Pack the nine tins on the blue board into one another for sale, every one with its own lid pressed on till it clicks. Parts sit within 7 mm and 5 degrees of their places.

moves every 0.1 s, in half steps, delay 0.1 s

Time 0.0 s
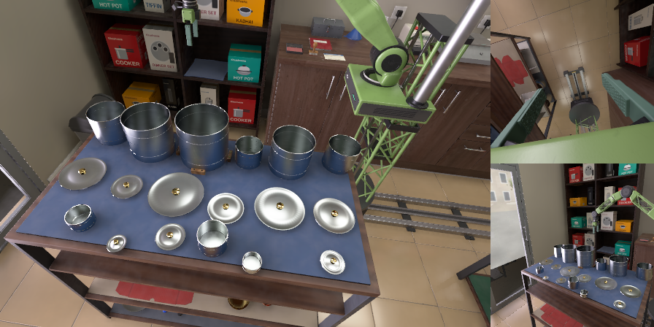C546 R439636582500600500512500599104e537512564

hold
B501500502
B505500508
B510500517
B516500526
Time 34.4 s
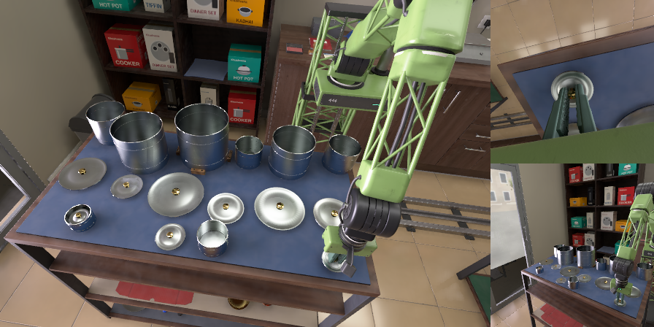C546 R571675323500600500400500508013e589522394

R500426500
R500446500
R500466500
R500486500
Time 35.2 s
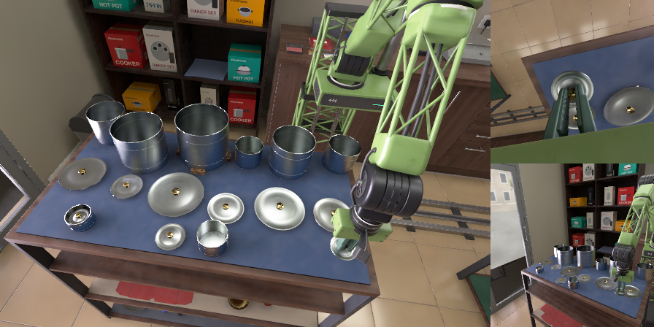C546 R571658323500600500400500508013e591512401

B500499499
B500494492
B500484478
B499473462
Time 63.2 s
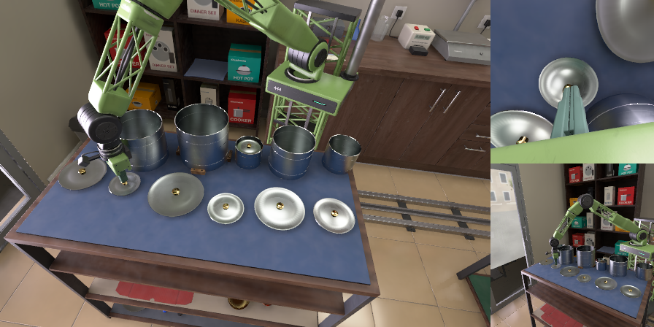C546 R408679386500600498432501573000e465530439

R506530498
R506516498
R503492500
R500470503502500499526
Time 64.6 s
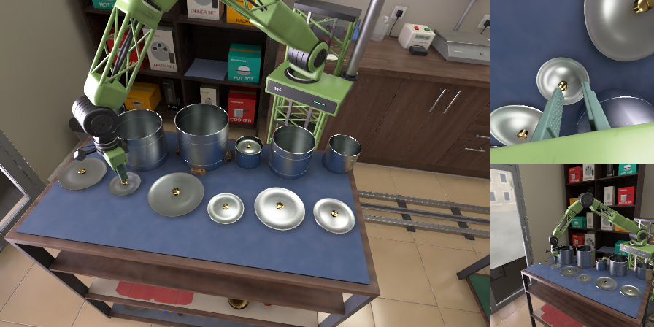C546 R406674388500600500432500573032e466527441

R510504484
R509512482
R505520488
R502526496
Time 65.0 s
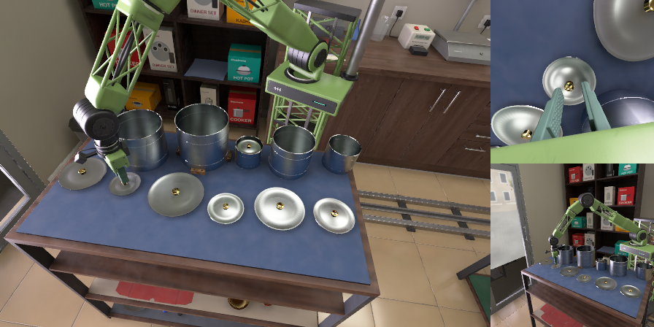C546 R408675385500600500432500573032e467528439

R500522500
R500518500500498500485
R500512500
R500508500
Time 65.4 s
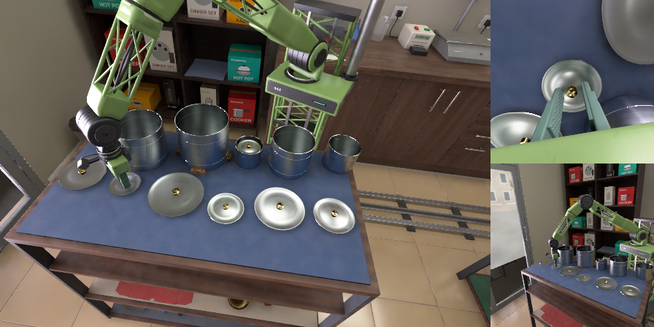C546 R408680385500600500432500573029e466531438

hold
R500502500500500500483
hold
hold
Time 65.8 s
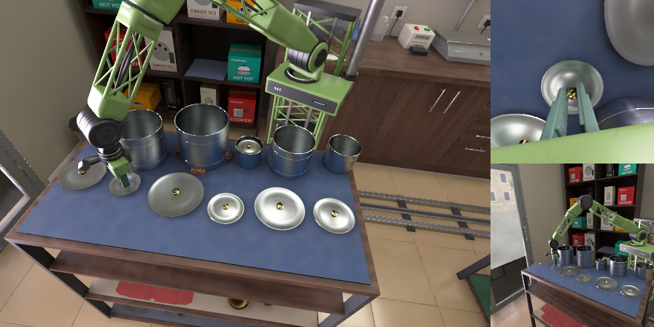C546 R408681385500600500431500573016e465532437

hold
hold
hold
R501488502
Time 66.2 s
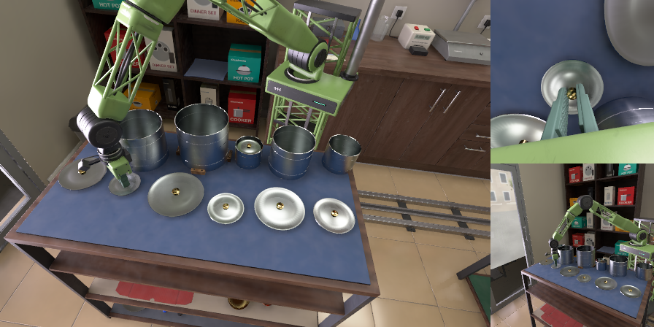C546 R408681385500600500431500573015e465532437

R501472502
R508446504500502500500
R515426506
R526408509500504500500
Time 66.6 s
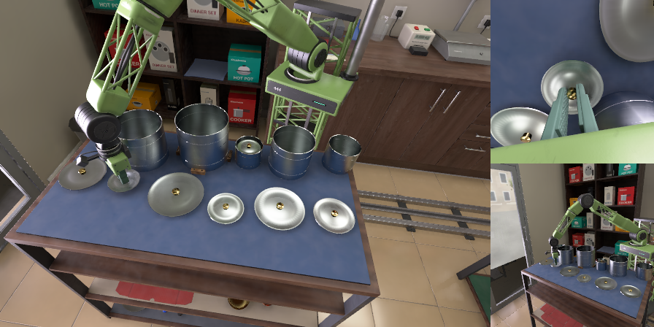C546 R409675385500600500432500573015e467528439

R532400513500506500500
R536396515
R536396515500504500500
R547404518502506499500
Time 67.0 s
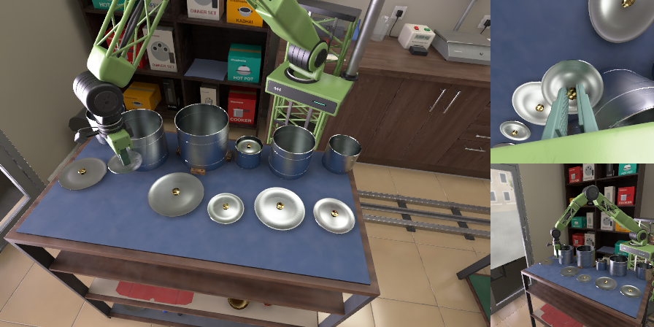C546 R415654387500600499434500575015e477512446

R558414522502508499500
R566434526500508500500
R566454526500508500500
R551474520502508499500
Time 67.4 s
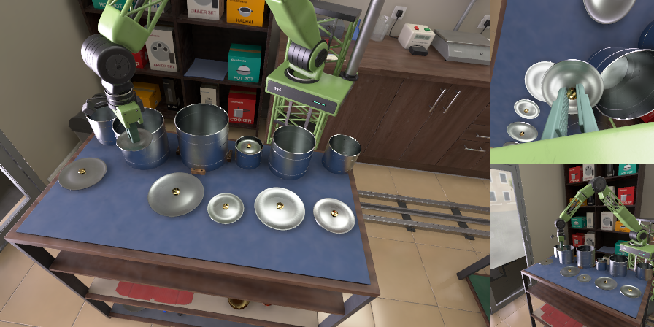C546 R427635392499600500438500579015e490496454

R532488510
R514496504
hold
hold
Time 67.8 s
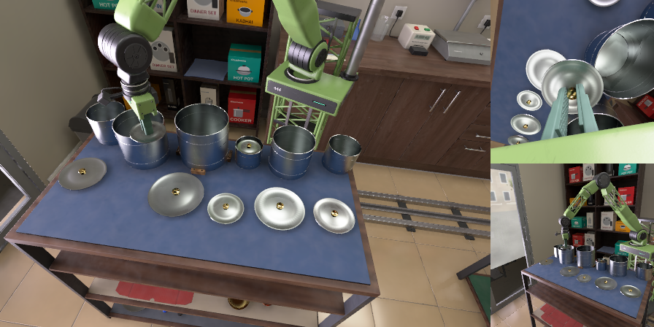C546 R435631395500600500441500581015e495491457

hold
B500501500
B498505499
B495512496
B491521493
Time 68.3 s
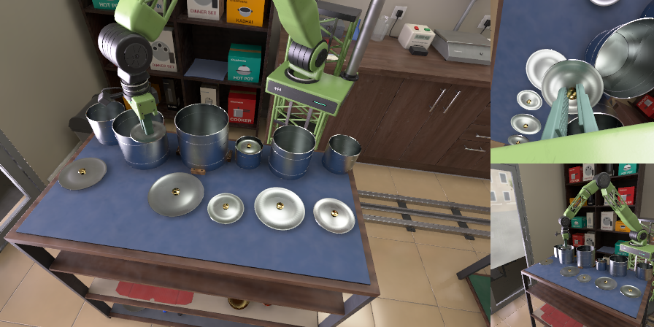C546 R435632395500600500441500581015e496491456

B487530491
B484538489
B480545487
B477550485
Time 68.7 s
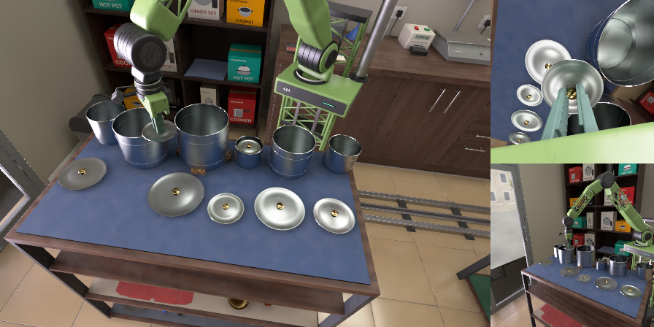C546 R444631397500600500443500582015e506491457

B474554483
B472558482
B470560481
B468561481
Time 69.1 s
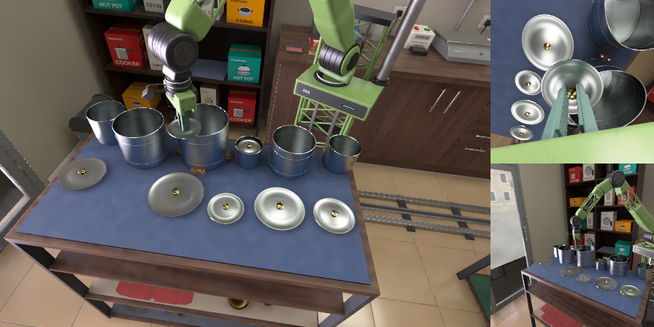C546 R460632402500600500447500585015e528491459

B468560481
B468558481
B468555482
B469552483
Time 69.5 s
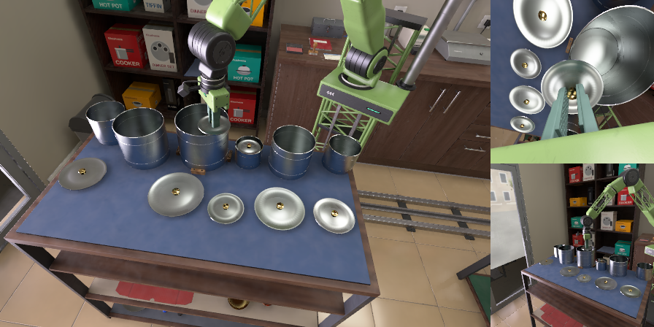C546 R484631408500600500452500588015e552491461

B472547485
B474540487
B478533489
B483527491
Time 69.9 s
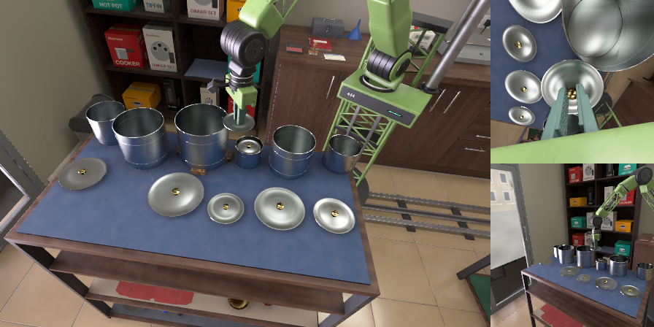C546 R503631413500600500456500590015e573491463

R500502497 B487519493
B492511496
R499500502498502499500
hold
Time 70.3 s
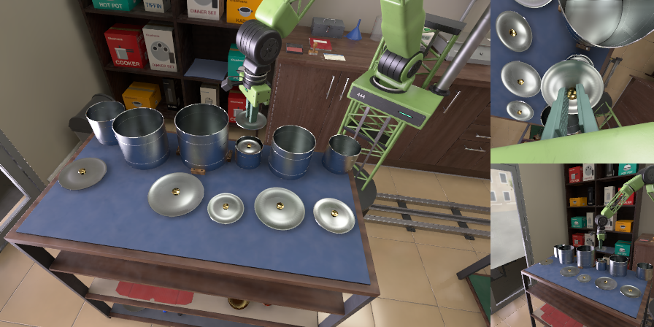C546 R511631416500600500458500591015e582491464

R499500502500500500500
hold
hold
hold
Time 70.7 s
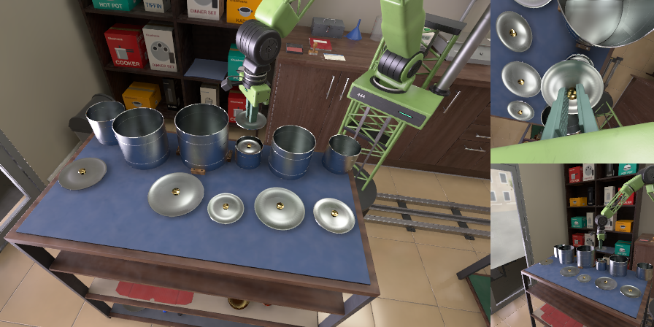C546 R510631416500600500459500591015e582491464

hold
R500492500
R500488500
R500502500
R500522497
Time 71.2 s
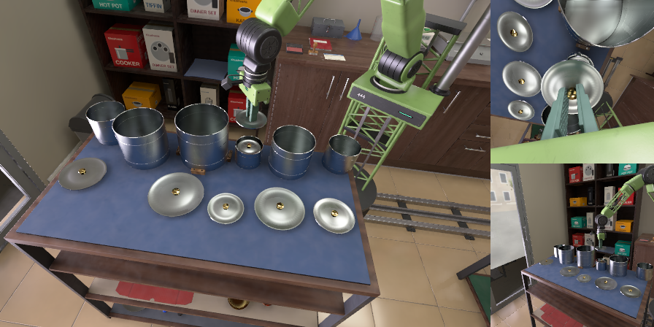C546 R510630416500600500459500591015e583490464

R500542497
R500550500
R500542500
R500526500
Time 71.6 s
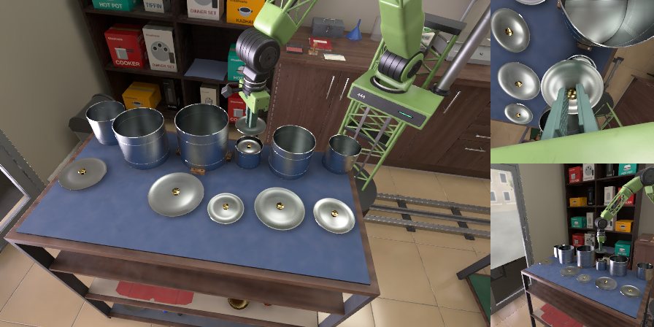C546 R510638415500600500459500591015e579494462

R500510500
hold
hold
hold
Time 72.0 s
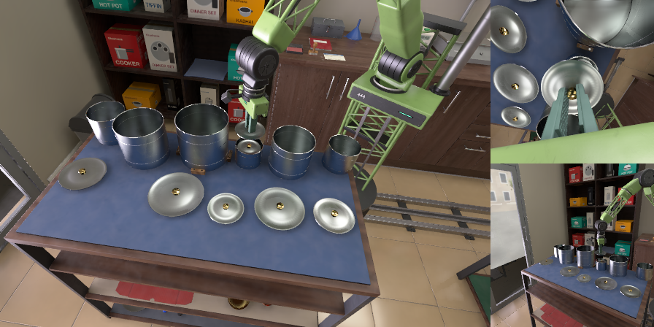C546 R510641415500600500459500591015e578496461

hold
R500500500
hold
R497500500
hold
R500500500
hold
R500502500
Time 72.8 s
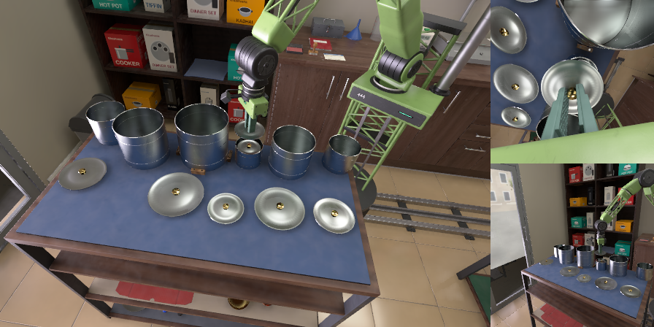C546 R510641415500600500459500591015e577496461

R500510503
R502520507
R504540514
R505556519
